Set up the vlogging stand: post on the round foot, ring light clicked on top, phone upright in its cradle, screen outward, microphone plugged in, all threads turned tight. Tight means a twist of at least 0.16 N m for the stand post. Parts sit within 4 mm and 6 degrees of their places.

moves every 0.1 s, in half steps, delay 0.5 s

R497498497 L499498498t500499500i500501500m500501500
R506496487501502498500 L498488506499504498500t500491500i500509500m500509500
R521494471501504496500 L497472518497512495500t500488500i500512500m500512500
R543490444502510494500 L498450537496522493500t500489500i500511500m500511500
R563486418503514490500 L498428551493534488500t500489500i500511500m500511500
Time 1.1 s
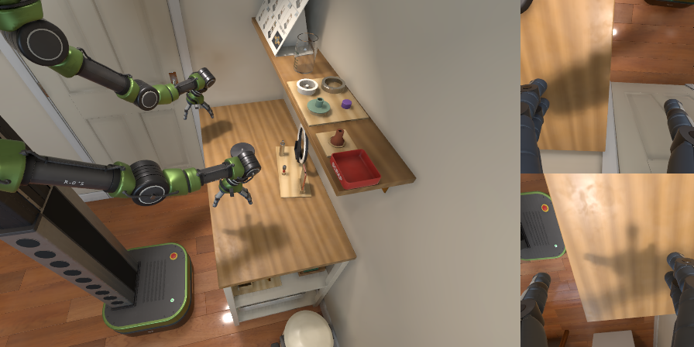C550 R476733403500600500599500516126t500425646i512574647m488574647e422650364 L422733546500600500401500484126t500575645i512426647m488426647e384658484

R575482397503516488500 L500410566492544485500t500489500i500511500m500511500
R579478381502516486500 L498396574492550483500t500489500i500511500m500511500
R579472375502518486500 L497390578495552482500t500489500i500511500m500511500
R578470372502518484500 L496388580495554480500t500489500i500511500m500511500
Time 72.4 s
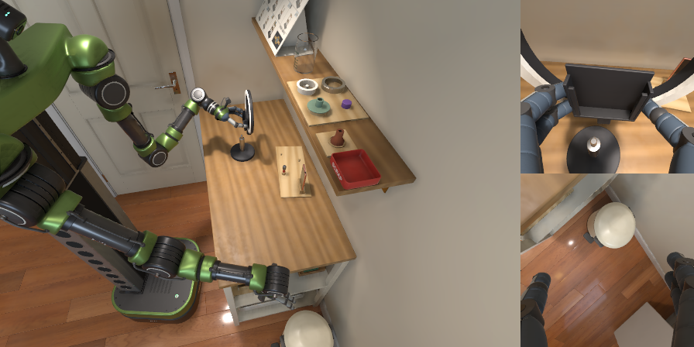C550 R517764317529595494589471464126t500425646i512574647m488574647e431694328 L481712513587547515517500401073t500545645i512454646m488454646e379721460

hold
L496498500
L494500500502498500500
L492506500
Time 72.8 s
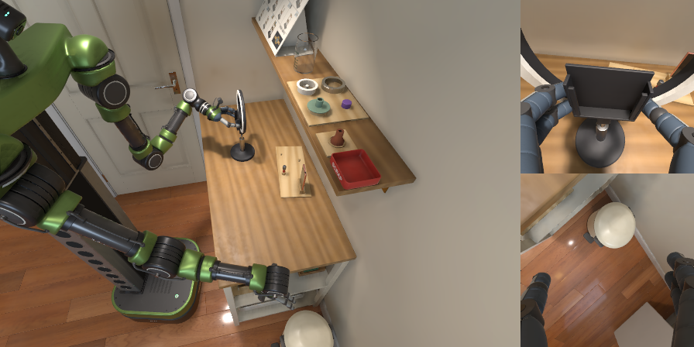C550 R517764317529595494589471464126t500425646i512574647m488574647e431694328 L475714514587547517519500402073t500545645i512454646m488454646e377722457

L494508498502498498500
L496510500
L498510500
L496512500
L496512498
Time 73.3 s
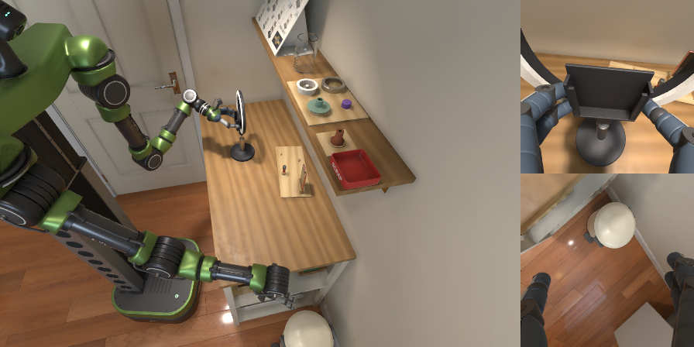C550 R517764317529595494589471464126t500425646i512574647m488574647e431694328 L475715514586547518520500402073t500545645i512454646m488454646e377722457

L496512498
L498512500
L500498500500500500500
hold
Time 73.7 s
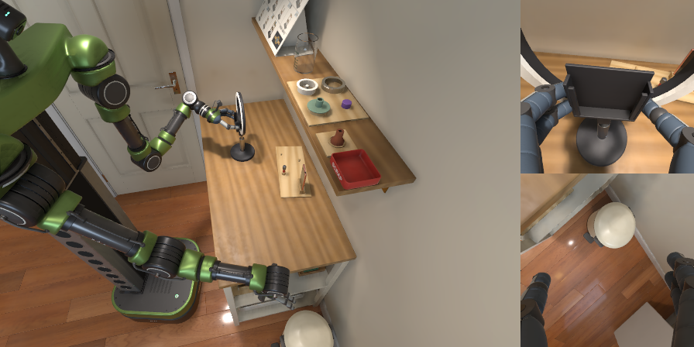C550 R517764317529595494589471464126t500425646i512574647m488574647e431694328 L475717514587546518520501402073t500545645i512454646m488454646e376722456

hold
hold
hold
hold
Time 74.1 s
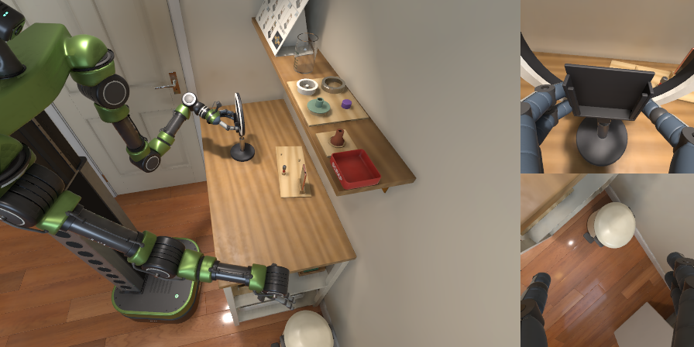C550 R517763317529595494588470464126t500425646i512574647m488574647e431694328 L474718514587546518520501402073t500544645i512454646m488454646e375722455

hold
L498504500
L498508500500500502500
L498512498
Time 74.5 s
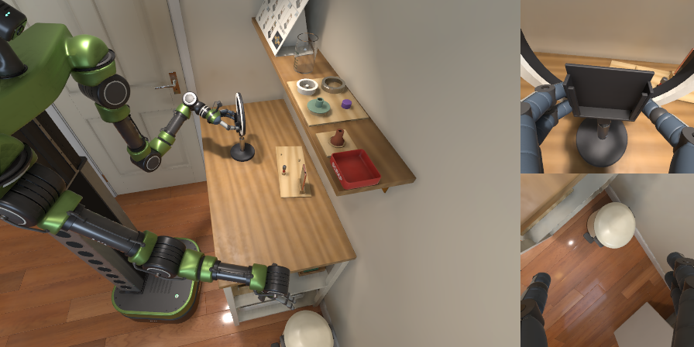C550 R517764317529595494589471464126t500425646i512574647m488574647e431694328 L475718514587546518520501402073t500545645i512454646m488454646e376722455

L500512500
L500498500500500500500
hold
hold
hold
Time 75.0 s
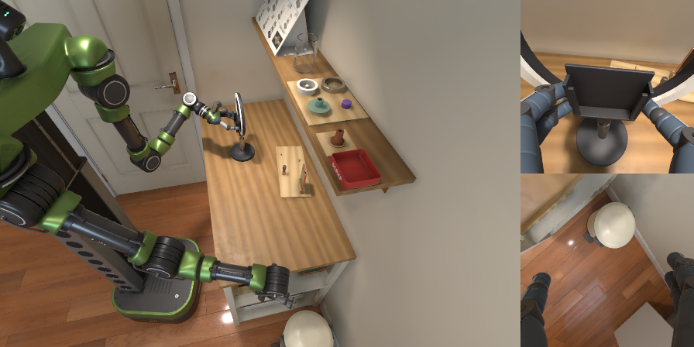C550 R517764317529595494589471464126t500425646i512574647m488574647e431694328 L474718514587546518520501402073t500545645i512454646m488454646e375722455

hold
hold
L498488500
L500478500
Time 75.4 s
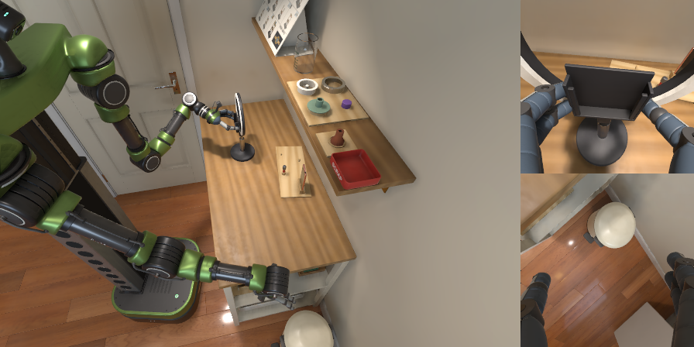C550 R517764317529595494589471464126t500425646i512574647m488574647e432694328 L475718514587546518520501402073t500544645i512454646m488454646e375722455

L500478500500500500500
hold
hold
hold
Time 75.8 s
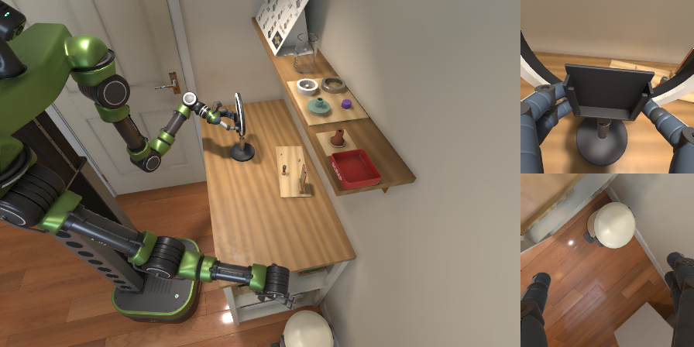C550 R517764317529595494588471464126t500425646i512574647m488574647e431694328 L474717514587546518520501402073t500545645i512454646m488454646e376722455

hold
hold
hold
L498498500
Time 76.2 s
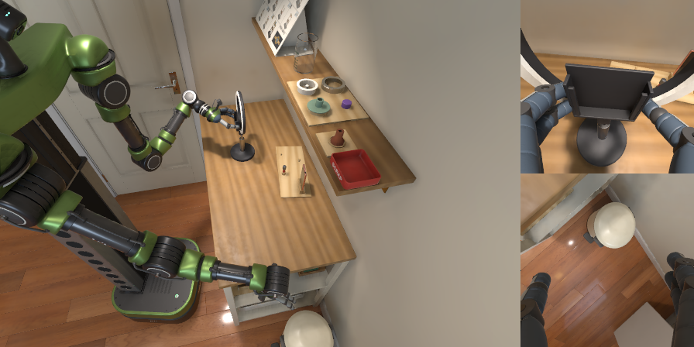C550 R517764317529595494589471464126t500425646i512574647m488574647e431694328 L475715514587547518520501402073t500545645i512454646m488454646e376722456

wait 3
L498502500
L498506498
L496508498
L496510498
L496510500
L498512500
L498512500
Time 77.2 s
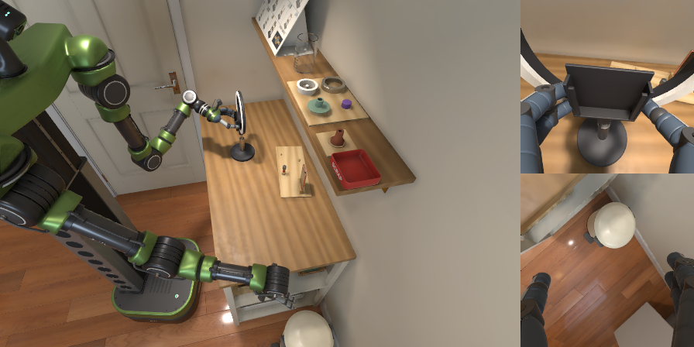C550 R517764317529595494589471464126t500425646i512574647m488574647e431694328 L475716514587547518520501402073t500545645i512454646m488454646e376722456

L498512498
L498498500
L500496500
hold
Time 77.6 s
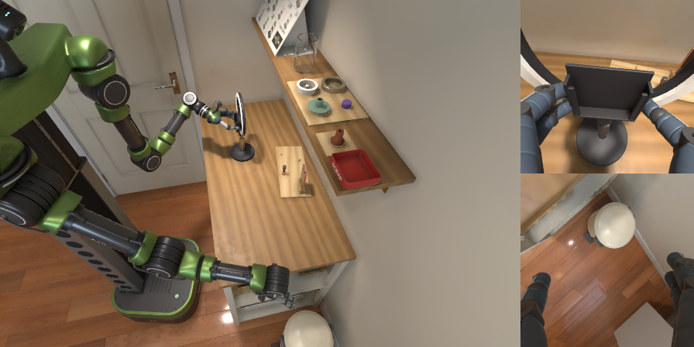C550 R517764317529595494589471464126t500425646i512574647m488574647e431694328 L475717514587546518520501402073t500545645i512454646m488454646e376722456

hold
hold
hold
L498500500
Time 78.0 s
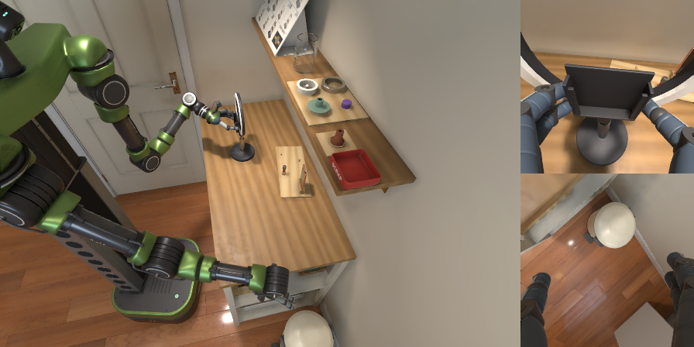C550 R517764317529595494589471464126t500425646i512574647m488574647e432694328 L475718514587546518520501402073t500545645i512454646m488454646e376722455

L498506500
L498510500
L498512498
L498498500500500500500
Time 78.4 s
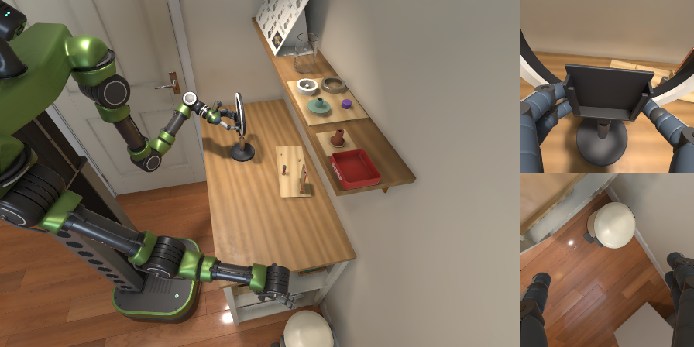C550 R517764317529595494589471464126t500425646i512574647m488574647e431694328 L475718514587547518520501402073t500545645i512454646m488454646e376722455

hold
hold
L500498500
hold
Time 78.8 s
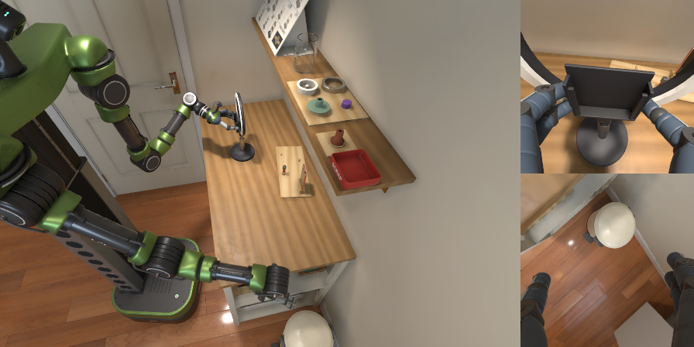C550 R517763317529595494588471464126t500425646i512574647m488574647e431694328 L474718514587546518520501402073t500544645i512454646m488454646e375722455

hold
L498488500
L498478500
L498476500500500500500
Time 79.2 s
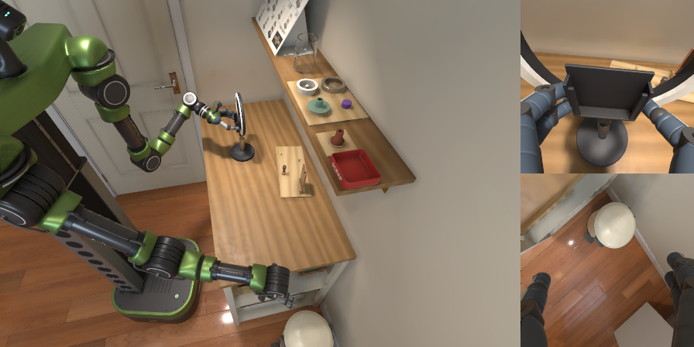C550 R517764317529595494589471464126t500425646i512574647m488574647e432694328 L475718514587546518520501402073t500545645i512454646m488454646e376722455

hold
hold
hold
hold
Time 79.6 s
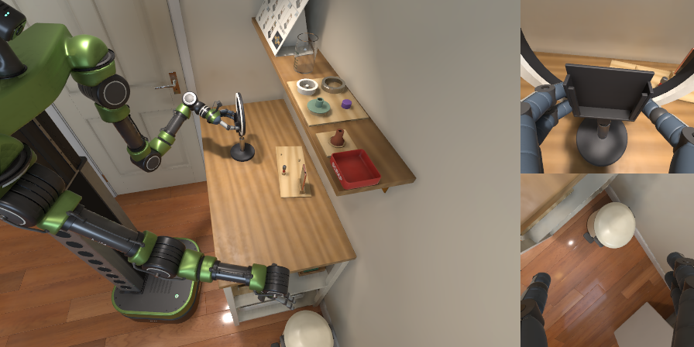C550 R517764317529595494589471464126t500425646i512574647m488574647e431694328 L475716514587546518520501402073t500545645i512454646m488454646e376722456

L500500498
L500504498500498500500
L500508498
L498510498
L498510498
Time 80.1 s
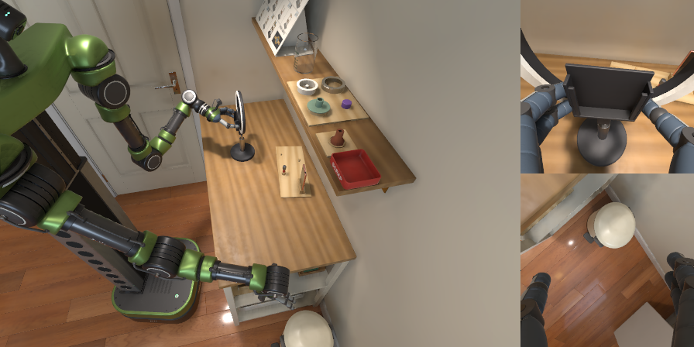C550 R517764317529595494589471464126t500425646i512574647m488574647e431694328 L475715514587547518520501402073t500545645i512454646m488454646e376722456

L498510498
L498512500
L496512500
L496510500
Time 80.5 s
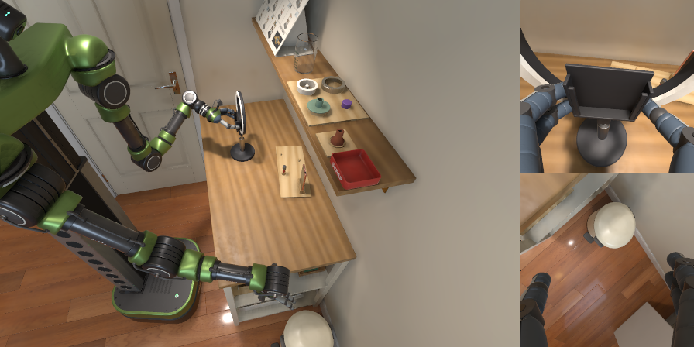C550 R517764317529595494589471464126t500425646i512574647m488574647e431694328 L475716514586547519521501402073t500545645i512454646m488454646e376722456

hold
hold
L498498500
L498500500
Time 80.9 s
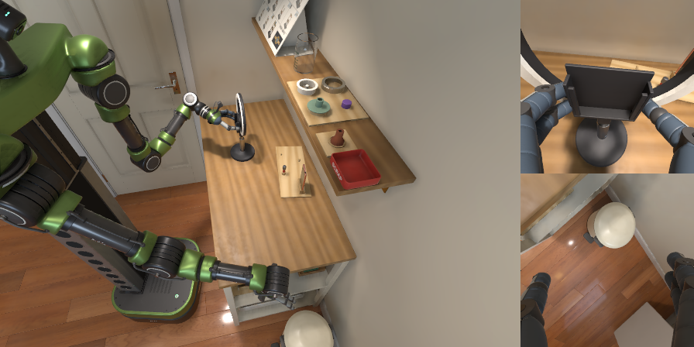C550 R517764317529595494589471464126t500425646i512574647m488574647e431694328 L475719514586547519521501402073t500545645i512454646m488454646e375722455

L498506500
L498510500
L498514500
L498516500
L498518500
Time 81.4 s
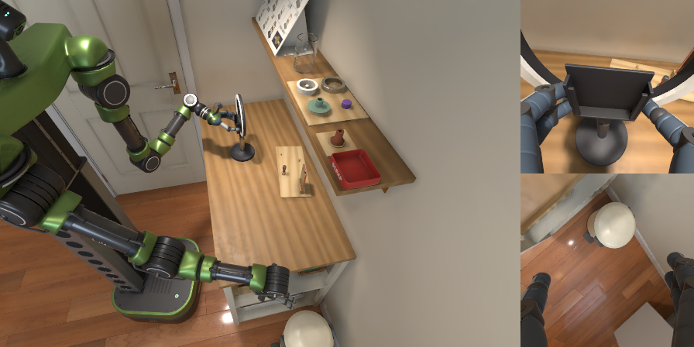C550 R517764317529595494589471464126t500425646i512574647m488574647e431694328 L475719514586547519521501402073t500545645i512454646m488454646e375722455

L498516502
L498518502
L498520502
L500524502
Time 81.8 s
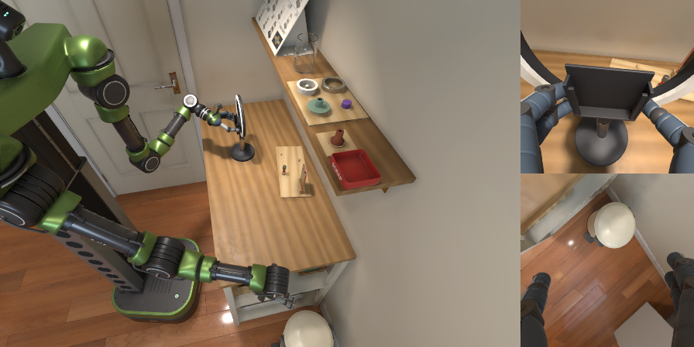C550 R517764317529595494588471464126t500425646i512574647m488574647e431694328 L475721514587546519521501402073t500545645i512454646m488454646e375722454

L502528502
L502530502
L504524502
hold
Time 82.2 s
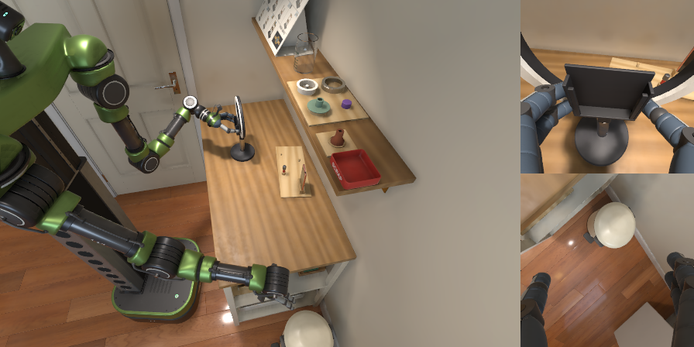C550 R517764317529595494588471464126t500425646i512574647m488574647e432694328 L474722514587545519521501402073t500545645i512454646m488454646e374722454

L502524502
hold
hold
L502514502
